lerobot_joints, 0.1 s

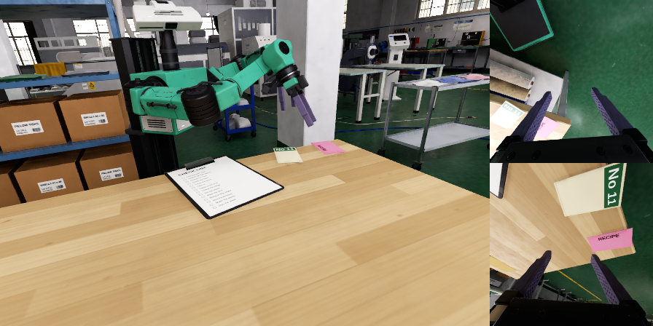R joints 86 15 -72 93 56 -102 63, 569 -14 127, 49 -7 -87, -7 99 -12, 80. L joints 140 78 -120 124 105 -93 30, 417 292 109, 13 -4 -99, 26 97 -1, 80. Torso joints 603. Camera 709 -825 336, -39 83 -39, 92 40 -6
{"right_j1.pos": 85.7, "right_j2.pos": 15.2, "right_j3.pos": -71.6, "right_j4.pos": 93.1, "right_j5.pos": 55.9, "right_j6.pos": -102.5, "right_j7.pos": 63.0, "right_grip.pos": 99, "left_j1.pos": 140.2, "left_j2.pos": 78.4, "left_j3.pos": -120.3, "left_j4.pos": 124.2, "left_j5.pos": 104.6, "left_j6.pos": -93.3, "left_j7.pos": 29.5, "left_grip.pos": 100, "t1.pos": 602.5}

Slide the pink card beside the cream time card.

{"right_j1.pos": 86.4, "right_j2.pos": 15.7, "right_j3.pos": -70.1, "right_j4.pos": 92.7, "right_j5.pos": 58.1, "right_j6.pos": -104.5, "right_j7.pos": 61.5, "right_grip.pos": 99, "left_j1.pos": 140.2, "left_j2.pos": 78.4, "left_j3.pos": -120.3, "left_j4.pos": 124.2, "left_j5.pos": 104.6, "left_j6.pos": -93.4, "left_j7.pos": 29.5, "left_grip.pos": 99, "t1.pos": 602.2}
